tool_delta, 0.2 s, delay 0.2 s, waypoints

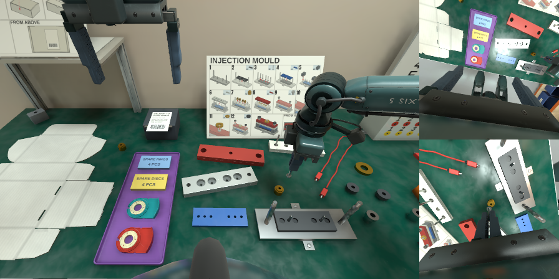R 219 396 332, 1 100 0, -25 0 -97, 5. L -111 133 289, 0 100 0, 100 0 0, 110. Base. Head 0 43. Camera 526, 0 68 73, 100 0 0

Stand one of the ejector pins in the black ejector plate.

R493597518500500499495 L500500501500500500500 B500500500
